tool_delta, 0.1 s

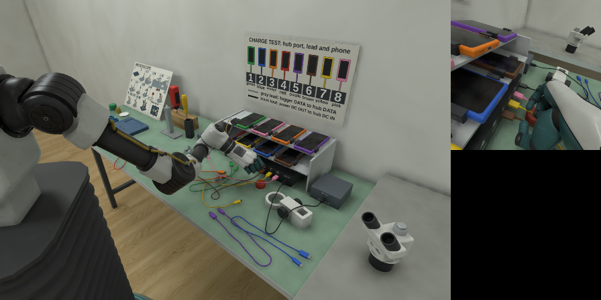R 99 637 884, 40 89 22, 72 -16 -68, 10, tips 17 29 106, 18 65 108, 7 44 74, -10 41 65, -22 39 59. Base. Camera 1442, -2 52 85, 100 4 0

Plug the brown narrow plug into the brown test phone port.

R489470469511499483500t500500500i499500500m500500499r500499501l501500500 B500500500
